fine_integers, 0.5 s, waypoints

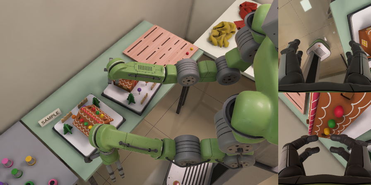R 665 -100 126, 39 -47 -79, -25 77 -58, 28, tips 18 -22 130, 18 22 131, -18 21 130, -18 -21 130. L 461 338 135, 0 0 -100, 74 -67 0, 126, tips 18 74 147, 18 -74 147, -18 -74 147, -18 74 147. Base. Camera 236 586 1100, 21 -52 -83, -92 -38 0
66516,-10002,12599,-5227,26669,-8133,2761,1827,-2202,13033,1842,2159,13091,-1842,2121,13031,-1842,-2147,13039,46060,33829,13471,28694,12699,-55,12610,1842,7400,14657,1842,-7407,14654,-1842,-7407,14654,-1842,7408,14653,0,0,0

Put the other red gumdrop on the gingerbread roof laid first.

61379,-17386,19481,-6124,26662,-2045,2777,1827,-2222,13038,1842,2221,13111,-1842,2154,13015,-1842,-2161,13034,45977,33702,13558,28709,12706,-31,12610,1842,7400,14657,1842,-7409,14653,-1842,-7409,14653,-1842,7408,14653,0,-1,2
